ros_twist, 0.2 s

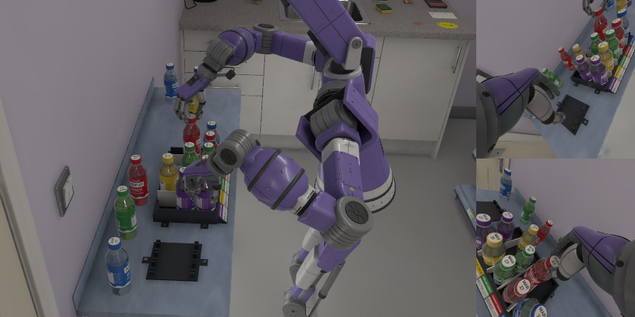R 453 26 237, 1 0 -100, 77 63 1, 24, tips 16 27 124, 24 66 125, 6 65 126, -10 42 56. L 302 400 244, 1 0 -100, -94 35 -1, 39, tips 15 -20 125, 24 -74 126, 6 -74 125, -10 -40 66. Base. Camera 0 1376 1082, 18 -80 -58, -97 -23 3

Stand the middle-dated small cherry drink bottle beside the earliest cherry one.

right_twist: {linear: {x: 0.000, y: 0.001, z: -0.174}, angular: {x: 0.01, y: 0.01, z: 0.18}}
right_gripper: {position: 0.009}
right_thumb: {thumb_x: 0.000, thumb_y: 0.000, thumb_z: 0.000}
right_index: {index_x: 0.000, index_y: 0.000, index_z: 0.000}
right_middle: {middle_x: 0.000, middle_y: 0.000, middle_z: 0.000}
right_ring: {ring_x: 0.000, ring_y: 0.000, ring_z: 0.000}
left_twist: {linear: {x: 0.000, y: 0.000, z: 0.000}, angular: {x: 0.00, y: 0.00, z: 0.00}}
left_gripper: {position: 0.039}
left_thumb: {thumb_x: 0.000, thumb_y: 0.000, thumb_z: 0.000}
left_index: {index_x: 0.000, index_y: 0.000, index_z: 0.000}
left_middle: {middle_x: 0.000, middle_y: 0.000, middle_z: 0.000}
left_ring: {ring_x: 0.000, ring_y: 0.000, ring_z: 0.000}
cmd_vel: {linear: {x: 0.000, y: 0.000}, angular: {z: 0.00}}
